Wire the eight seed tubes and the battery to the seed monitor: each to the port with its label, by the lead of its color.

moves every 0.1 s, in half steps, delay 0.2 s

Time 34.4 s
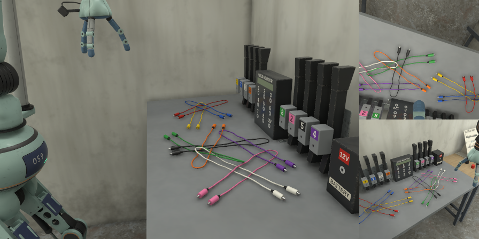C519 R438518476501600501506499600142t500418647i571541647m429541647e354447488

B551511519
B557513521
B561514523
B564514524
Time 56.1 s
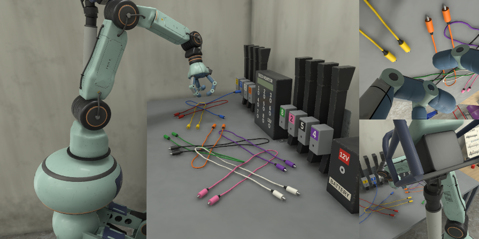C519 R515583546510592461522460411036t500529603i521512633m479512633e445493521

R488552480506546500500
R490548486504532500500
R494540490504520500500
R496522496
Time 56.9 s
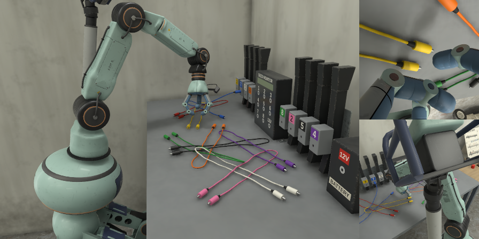C519 R510599539494594466483466408036t500529603i521512633m479512633e451495522

R500520502500498500500
R500538504500496500500
R500544504
R500542502500498500500
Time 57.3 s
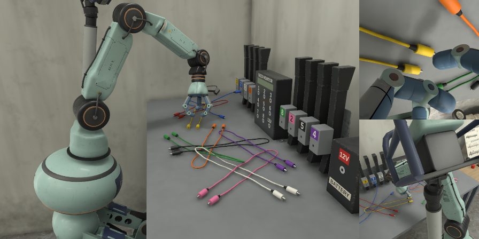C519 R510603540494594466484466408036t500529603i521512633m479512633e452496523

R500532500
R500524500
R500514502
hold
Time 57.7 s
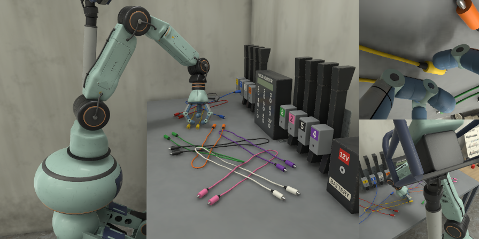C519 R510610540494594466485465407036t500529603i521512633m479512633e456499525

hold
hold
Ri488493503m512493503
Ri487492501m513492501
Ri486491498m515491498
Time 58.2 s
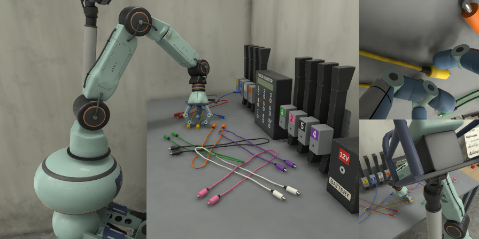C519 R510611540494594466485466407035t500529603i521512633m479512633e456499525

Ri483490493m517490492
Ri483491491m517491490
Ri482493489m518492488
Rm518495488
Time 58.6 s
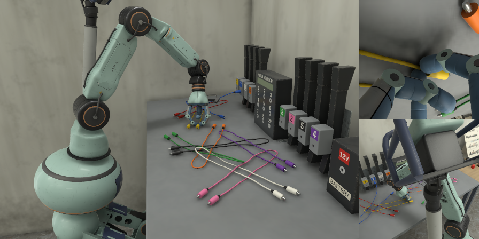C519 R510611540494594466485465407015t500529603i508502634m492502634e456499525

R500502500i483497489
Ri483498490
Rm518498489
hold
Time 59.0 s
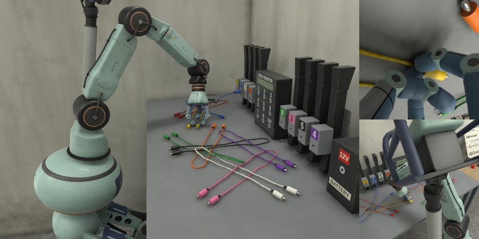C519 R510611540494594466485466407014t500529603i508499634m492499634e456499525

hold
R500472502500498500500
R502442504500494500500
R504432508502480500500
R508434518504462500500
R515436536504450500500
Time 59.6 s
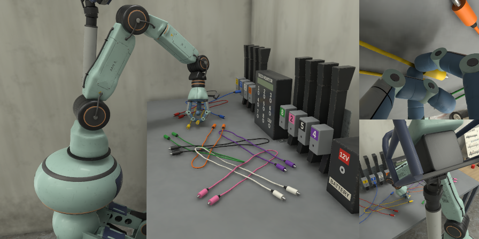C519 R510603541496594466488466407014t500529603i508499635m493499635e451495523

R521442552504444500500
R529456566504440502500
R535470575502438502500
R539482581504436502500
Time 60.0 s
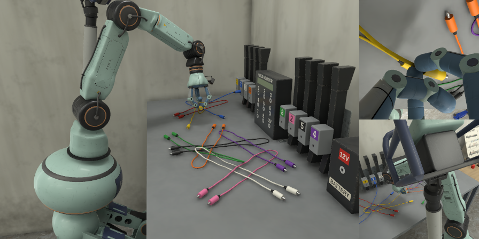C519 R514589550508595470525469408014t500529603i508499635m493499635e446493522

R539488583504436502500
R539490583504436502500
R539492583504436504500
R539492583504438504500
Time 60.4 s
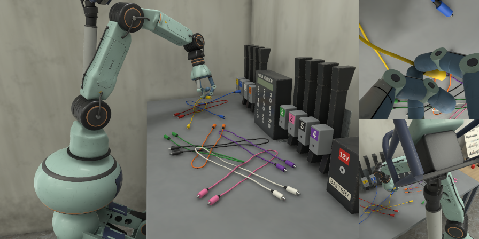C519 R522585568519596479565472430014t500529603i508499635m493499635e450496528

R539492583504438504500
R539494581502436504500
R541498579502438504500
R543506571502444504500
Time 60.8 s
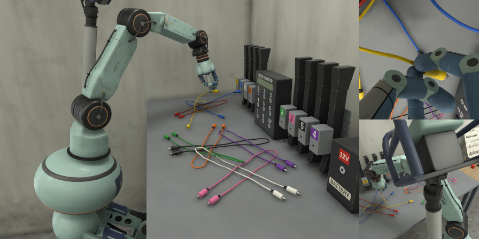C519 R531583587522597491591476467014t500529603i508499635m493499635e456503536

R543512559502450504500
R543520543500464502500
R546526531500478500500
R544524519
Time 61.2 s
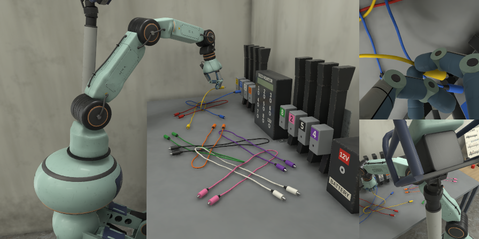C519 R540585602521598501598479505014t500529603i508499635m493499635e464513544

R536516511
R520506504
hold
R500500498
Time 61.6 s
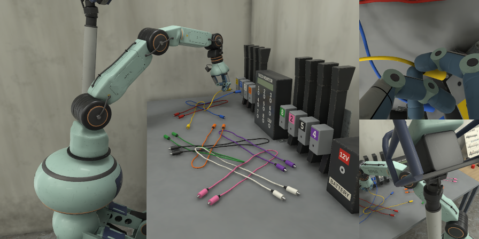C519 R548589606520598502597479512014t500529603i508499635m493499635e470521548

hold
R502500500500498500500
R506494498500496502500
R512490494502496504500
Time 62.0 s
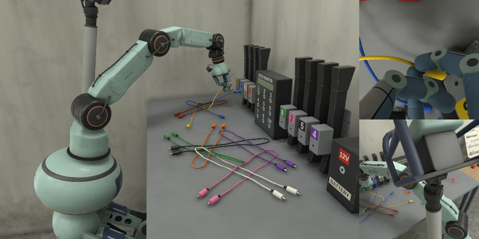C519 R549589605521598502597479512014t500529603i508499635m493499635e470521548

R514492494
R514498498500500500500
R514500500
R512500502
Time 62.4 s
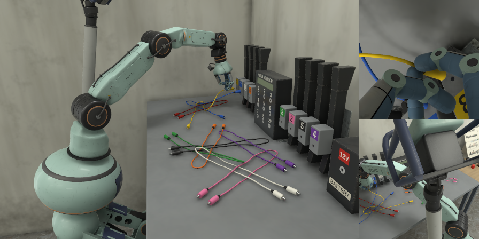C519 R551588605519598504597481514014t500529603i508499635m493499635e472523548

R512500502
R510500500
hold
hold
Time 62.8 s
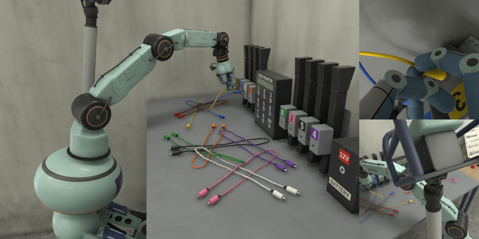C519 R553588605519598503597481514014t500529603i508498635m493498635e474526549

hold
R506500502502500484500
R510500502503500468500
R508498500505500462500
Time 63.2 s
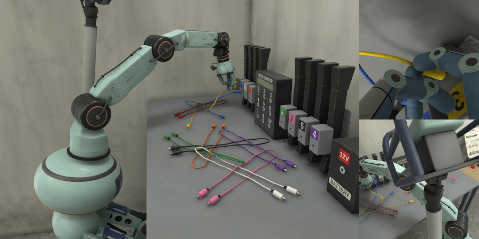C519 R554588605523597504596476514015t500529603i508497634m493496634e472524549

R512498502505500460500
R514498502505500460500
R516496502505500462500
R516496504504498476500
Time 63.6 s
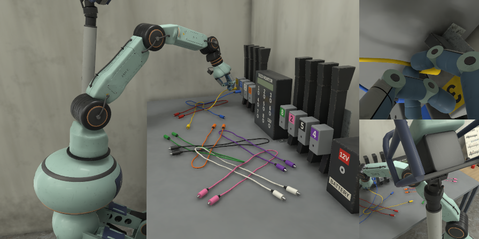C519 R556588605550587506586450512017t500529603i508494634m492494633e464513544

R520498504
R524498504i483506493
R526496504500500498500i483507493
hold
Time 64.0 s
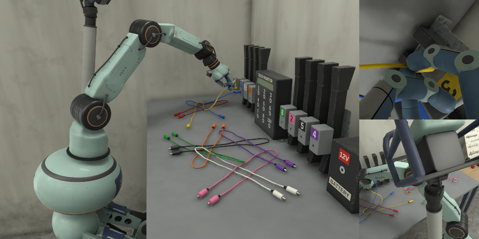C519 R558587606558581508581442512021t500529603i508489631m492489631e463511543

R520498502
hold
R516498502
R506500502
R496500500
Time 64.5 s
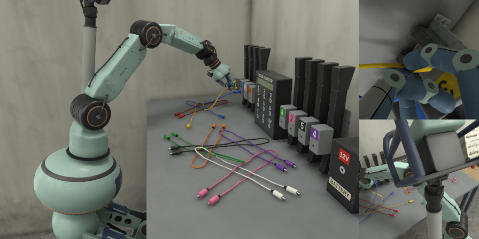C519 R559587606558581508580442512024t500529603i508488630m492487630e463512544

R484502500
R478500500
R484500500
hold
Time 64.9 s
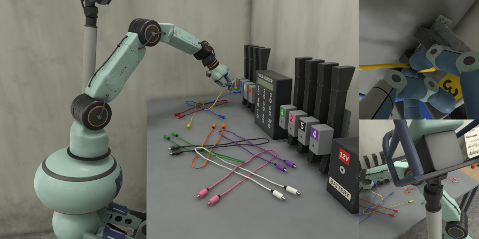C519 R556588605558581508580441512015t500529603i508496635m492496634e461509542

hold
hold
Rt500476523i504506496m497509497
Rt500448530i515514495m485517496
Rt500453524i517515494m483518495
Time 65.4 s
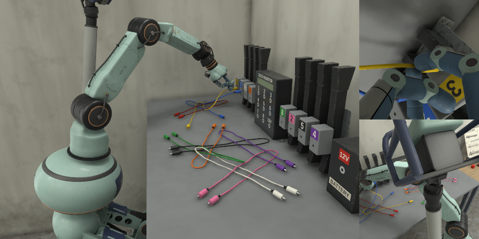C519 R555588605558581508580441512012t500524608i509500635m492499635e461509542

R500496500t500472511i512512498m486513497
R500488500t500483505i503504501m496503501
R498474500t500487503i499499502m501498502
R494464500t500489501i498498502
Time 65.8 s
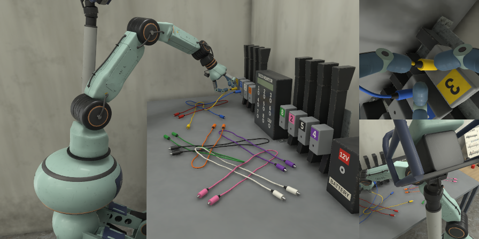C519 R555586605558581508580441512035t500479633i523514631m476516630e460508542

R492462498t500498499
R494470498t500505499
R496480500t500506499
R498490500t500505499
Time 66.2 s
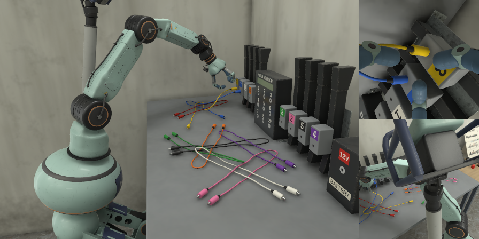C519 R553579605558581508580441512036t500471633i521512632m479513632e458506540

hold
R500500500
hold
Rt500505503
Rt500520504
Rt500525496
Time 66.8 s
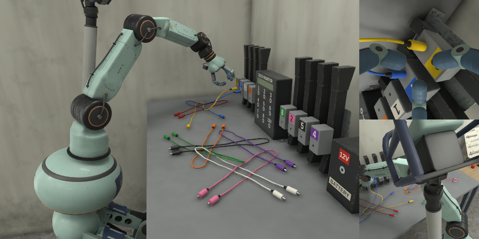C519 R553578605558581508580441512033t500476633i521512632m479513632e458506540

Rt500531483
Rt500530474
Rt500526473
hold
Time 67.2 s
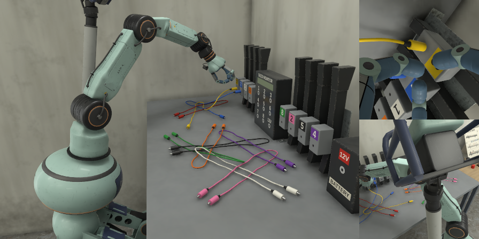C519 R553578605558581508580441512022t500508625i521512632m479513632e458506540

hold
hold
hold
R470496488500498500500
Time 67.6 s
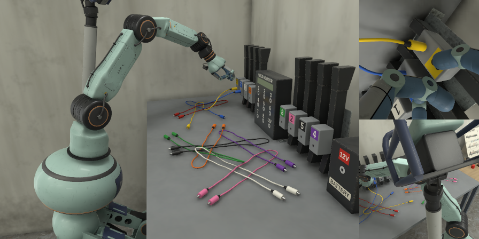C519 R553578605558581508580441512036t500528603i521512632m479513632e458506540

R440494473500494502500
R433494443500482504500
R443498415498468510500
R460500397496462512500
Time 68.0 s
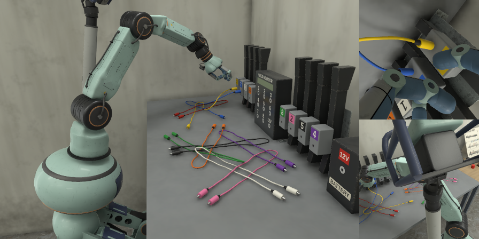C519 R545577601557581510580442515036t500529602i521512632m479513632e451498532

R468502391496460512500
R472504390494462512500
R474504388494462512500
R476504390494460512500
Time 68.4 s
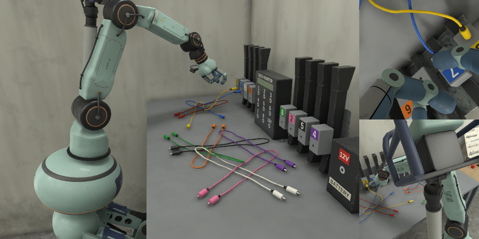C519 R536577579547585523576448538036t500529602i521512632m479513632e440490517

R476504392492460510500
R476506392492460508500
R476514396492460508500
R478532402490460508500
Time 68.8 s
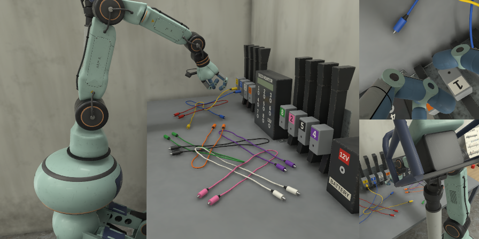C519 R531578555533589531565455561036t500528602i521512632m479513632e434487510

R479550410490462508500
R485562432490466508500
R491568452492470506500
R492562472494478504500
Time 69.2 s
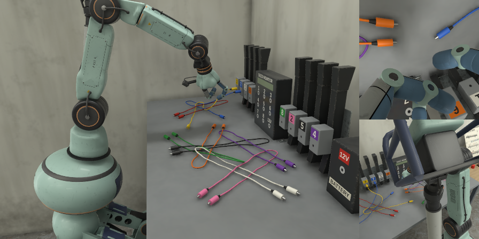C519 R526586535520592533547461579036t500529602i521512632m479513632e438488508

R494550482494486502500
R498528492
hold
R500500500
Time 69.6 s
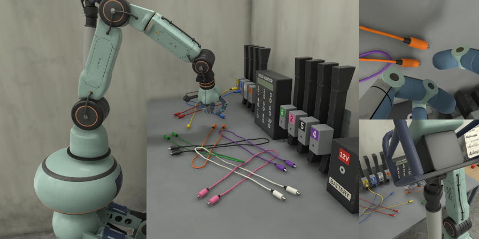C519 R524598529513594532535466587036t500529602i521512632m479513632e445491508

hold
R500502500
R500520498500498500500
R500538496500494500500
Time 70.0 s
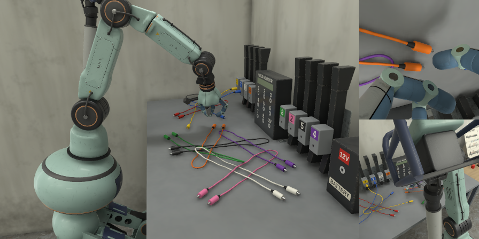C519 R524599529513594532535466587036t500528602i521512632m479513632e445491508

R502544496500494500500
R500540498500496500500
R498534498
R500524498
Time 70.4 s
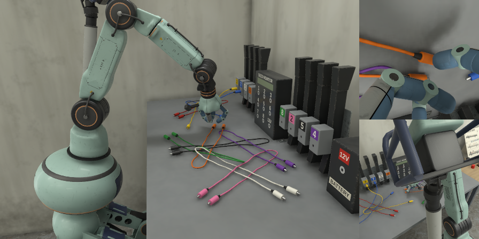C519 R524607528512594532532466588036t500529602i521512632m479513632e450493508

R500514498
hold
hold
hold
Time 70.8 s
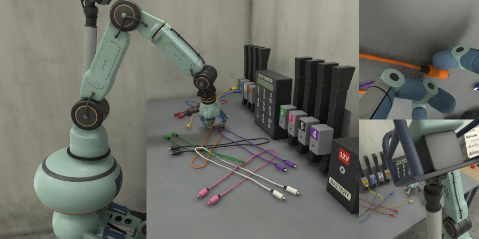C519 R524611528512594532532466588036t500528602i521512632m479513632e452494508

Ri488493503m511493503
Ri487492501m513492501
Ri486492498m514492499
Ri484491493m516491494
Ri484491491m516491492
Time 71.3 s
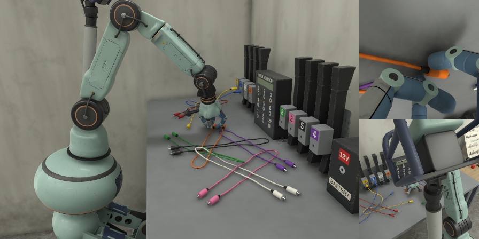C519 R524611528512594532532466588021t500529602i512507635m488507634e452494508

Ri483492490m517492490
Ri483495490m518495490
Ri483498490
Rm517498490
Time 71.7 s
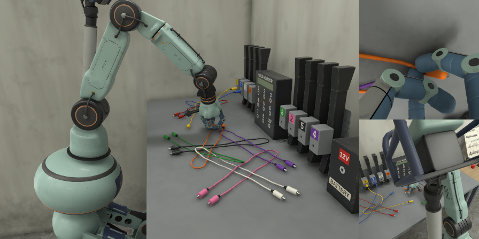C519 R524610528512594532532466588014t500528602i508499634m492499634e452494508

hold
hold
R500472502
R496442502500498500500
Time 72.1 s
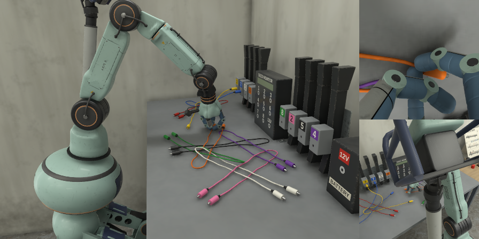C519 R524610528512594532532466588014t500529602i508499635m492499635e452494508

R484430506500488500500
R468436509500476500500
R446460515500470500500
R428484521500466502500
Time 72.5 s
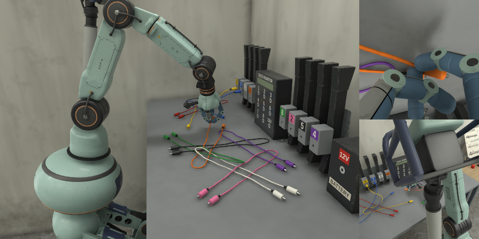C519 R522599528510594533526466590014t500529602i508499635m492499635e443490508

R420496525502464502500
R420500525502464500500
R422502525500466500500
R420506525500464502500
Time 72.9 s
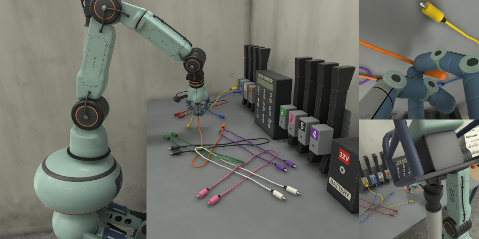C519 R504595533501594535500465594014t500528602i508499635m492499635e432487508

R422514525500464502500
R426522523500464502500
R434532525500466502500
R442540529500468502500
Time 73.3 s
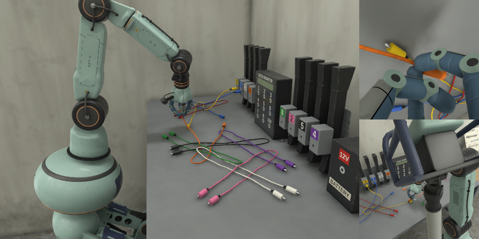C519 R488597538493594533478466591014t500529602i508499635m492499635e425485508

R460542529500476500500
R474542528500482500500
R484534522
R490524516
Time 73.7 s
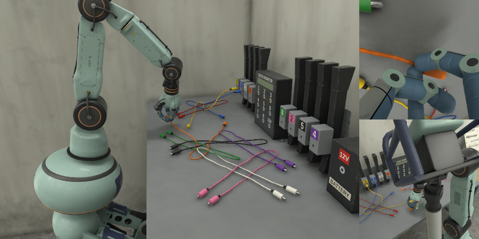C519 R477606544486594531459466585014t500528602i508499635m492499635e428486508

R496512508
hold
hold
Rt500489514i499503497m501503497
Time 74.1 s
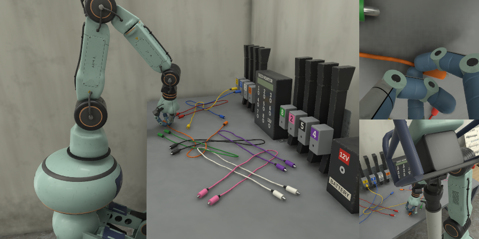C519 R475610546485594530457466584014t500529602i508499635m492499635e430486509

Rt500462529i510510497m489511497
Rt500453527i517515495m483515495
R500496498i517515496m483515496
R504476494t500478506i507507500m493506500
